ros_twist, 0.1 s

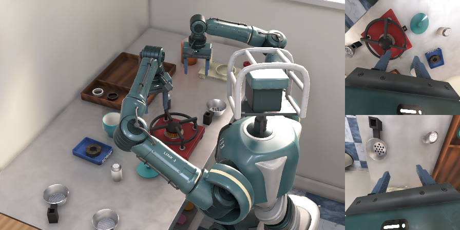R 430 -360 152, -1 2 -100, 92 39 0, 71. L 411 -16 206, -1 -1 -100, 64 77 -1, 60. Base. Camera -286 1073 1202, 39 -68 -62, -87 -50 0

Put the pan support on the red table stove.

right_twist: {linear: {x: 0.000, y: 0.000, z: 0.000}, angular: {x: 0.00, y: 0.00, z: 0.00}}
right_gripper: {position: 0.071}
left_twist: {linear: {x: 0.001, y: 0.040, z: -0.002}, angular: {x: 0.00, y: 0.00, z: 0.00}}
left_gripper: {position: 0.060}
cmd_vel: {linear: {x: 0.000, y: 0.000}, angular: {z: 0.00}}
